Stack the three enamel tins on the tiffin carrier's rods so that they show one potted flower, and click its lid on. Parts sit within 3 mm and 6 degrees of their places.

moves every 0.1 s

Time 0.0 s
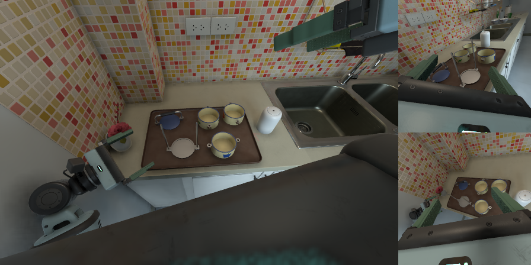C552 R540527321444559559581524553110e639524266 L454594307574509567558541430110e444625209 E484553

hold
B500499500
B500496499
B499492497
B498488495
B498484494
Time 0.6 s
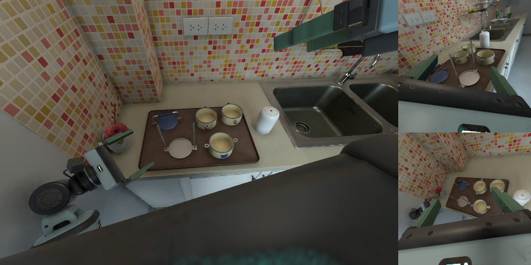C552 R540527321444559559581524553110e639524266 L454595307574509567558541430110e444625209 E484553

B498480493
B497477491
B496474490
B496471489
B496468488
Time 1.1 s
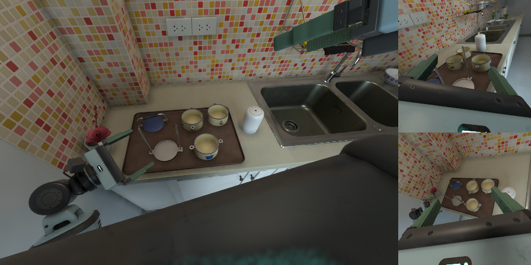C552 R540527321444559559581524553110e639524266 L454594307574509567558541430110e444625209 E484553

B496466487
B495464487
B495463486
B495462486
B495461486
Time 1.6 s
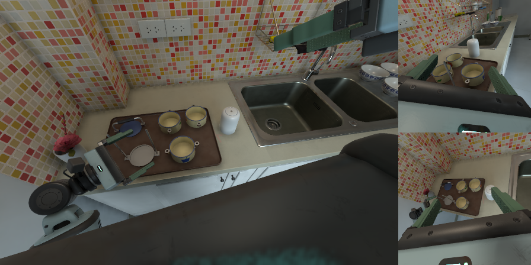C552 R540527321444559559581524553110e639524266 L454594307574509567558541430110e443625209 E484553

B495461486
B495462485
B495462485
B495463486
B495465487
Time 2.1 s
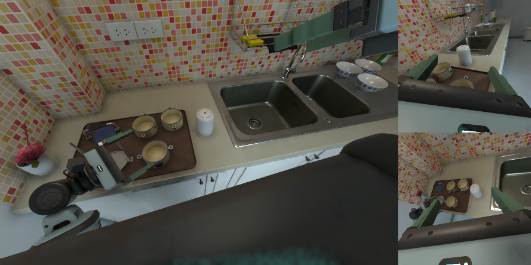C552 R540527321444559559581524553110e639524266 L454594307574509567558541430110e444625209 E484553

B496467488
B496469489
B496472489
B497475490
B497478492
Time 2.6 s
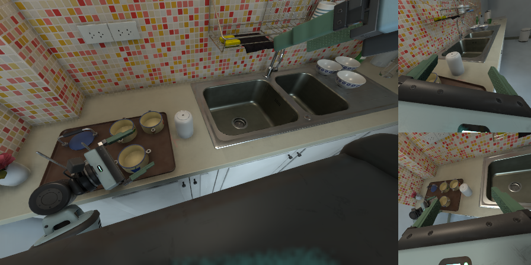C552 R540527321444559559581524553110e638524266 L454594307574509567558541430110e443625209 E484553

B498481493
B498485494
B499489496
B499493498
hold
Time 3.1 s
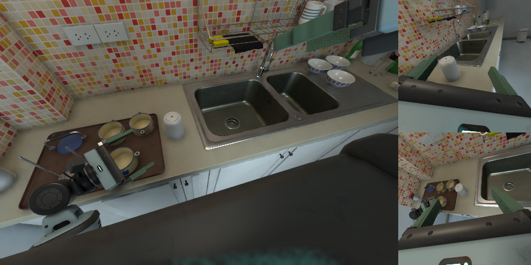C552 R540527321444559559581524553110e638524266 L454594307574509567558541430110e443625209 E484553

hold
hold
E507499
E528494
E560487
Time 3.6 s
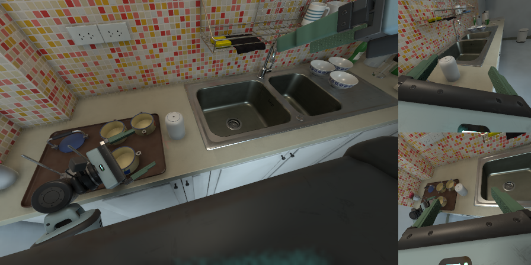C552 R543528320446559560583524550110e640524261 L456595309576509565556541428110e443625211 E486552

E594479
E620473
E631471
E624473
E601478
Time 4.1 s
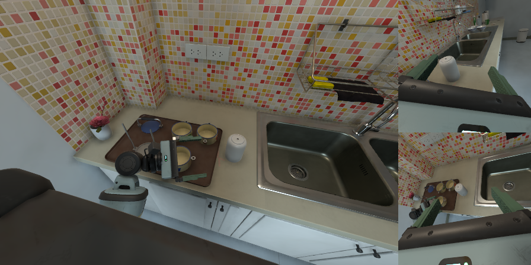C545 R584530278488559580597524496110e633526176 L507597317599509512507541409110e441628243 E519545

E565485
hold
hold
hold
hold
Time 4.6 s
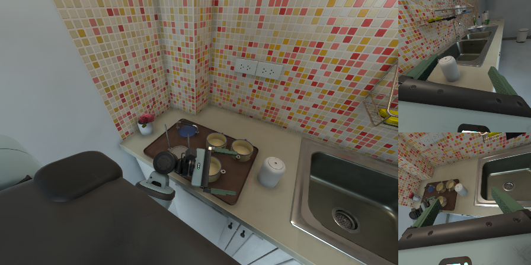C542 R593531257507559581594524474110e618528147 L526598312599509490487541410110e446629255 E532542

hold
hold
L495503503498497503460
L490506507496493507460
L488509510495490510460
L488511512494488511460
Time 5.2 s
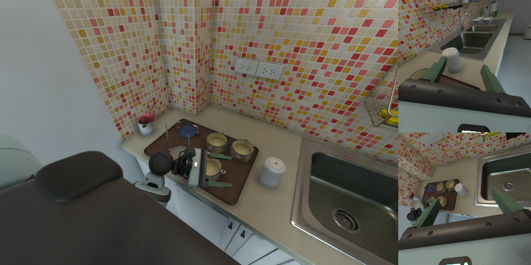C542 R593531257507559581594524474110e618528147 L522601315598520499493535407067e444629254 E532542

L491513512493487511466
L494514512492487510500
L497514512492487510500
L497514512491487510500
L497514511491487510500e503500501
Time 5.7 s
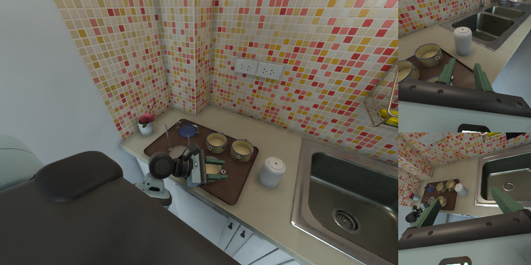C542 R593531257507559581594524474110e618528147 L519609322590539518511520403040e446629251 E532542

L496513510492487509500e496500504
L495513510492487509500e500500503
L493513510491487508500e507500501
L492512510491486508500e505500502
L490511509491486508500e504499502
